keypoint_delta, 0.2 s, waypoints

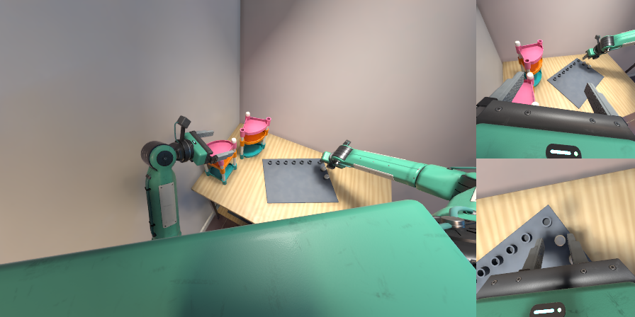R 506 764 485, 20 90 38, 89 0 -46, 42. L -66 436 362, 70 44 57, 63 0 -78, 110. Base. Camera 1652, 0 83 56, 100 0 0

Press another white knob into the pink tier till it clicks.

R506508498500500500500500500 L500500500501500500501500500 B500499501
